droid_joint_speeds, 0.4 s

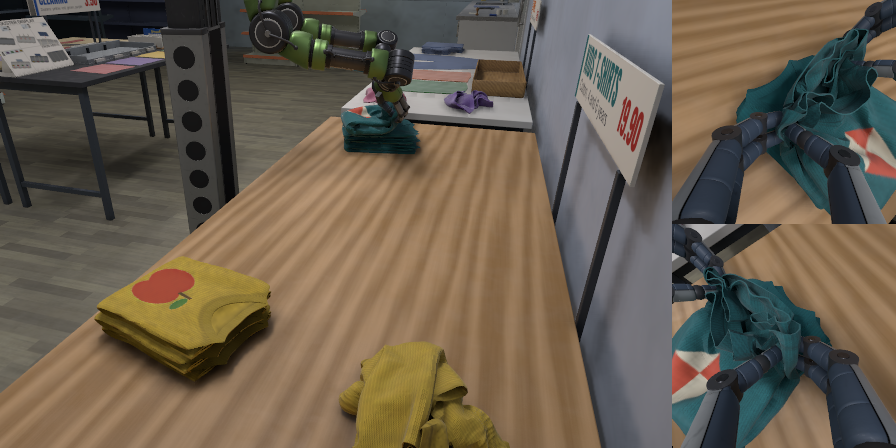R joints -1 5 76 56 -101 29, 495 -47 115, 27 55 -79, 78 -60 -14, 3, tips 0 -9 144, 12 10 147, -12 11 147. L joints 6 2 81 56 -103 29, 486 97 115, 33 -52 -79, -71 -69 15, 0, tips 0 8 144, 12 -8 146, -12 -7 146. Torso joints 796. Base. Camera 414 -1572 504, -6 89 -45, 100 7 0

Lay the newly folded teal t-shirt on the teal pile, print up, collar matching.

[0.07, 0.34, -0.66, 0.18, -0.10, 0.05, 1.00, 0.000, 0.000, 0.000, 0.000, 0.000, 0.000, 0.000, 0.000, 0.000, 0.07, 0.31, -0.59, 0.18, -0.11, 0.07, 1.00, 0.000, 0.000, 0.000, 0.000, 0.000, 0.000, 0.000, 0.000, 0.000, 0.000, 0.000, 0.000, 0.000]
